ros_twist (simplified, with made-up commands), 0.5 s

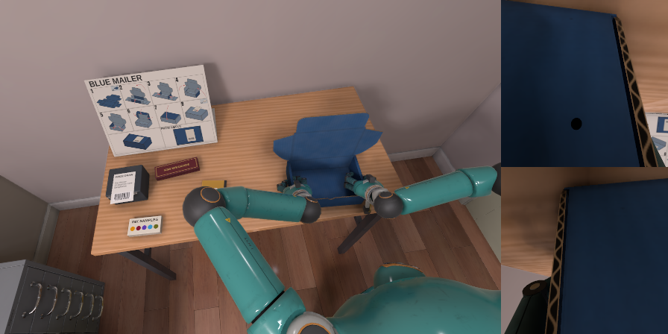R 518 -102 27, 74 -7 -66, 9 100 1, 9, tips 0 -13 144, 12 15 145, -12 12 145. L 538 128 26, 74 -2 -67, 2 100 0, 6, tips 0 14 144, 12 -8 144, -12 -9 146. Base. Camera 103 294 880, 52 -3 -85, -14 -99 -5

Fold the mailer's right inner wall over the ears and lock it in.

right_twist: {linear: {x: -0.006, y: 0.002, z: 0.064}, angular: {x: 0.03, y: 0.19, z: 0.02}}
right_gripper: {position: 0.051}
right_thumb: {thumb_x: 0.000, thumb_y: -0.050, thumb_z: 0.002}
right_index: {index_x: 0.000, index_y: 0.049, index_z: 0.001}
right_middle: {middle_x: 0.000, middle_y: 0.047, middle_z: 0.002}
left_twist: {linear: {x: -0.010, y: 0.002, z: 0.065}, angular: {x: -0.01, y: 0.09, z: -0.04}}
left_gripper: {position: 0.051}
left_thumb: {thumb_x: 0.000, thumb_y: 0.053, thumb_z: 0.003}
left_index: {index_x: 0.000, index_y: -0.058, index_z: 0.006}
left_middle: {middle_x: 0.000, middle_y: -0.051, middle_z: 0.002}
cmd_vel: {linear: {x: 0.000, y: 0.000}, angular: {z: 0.000}}
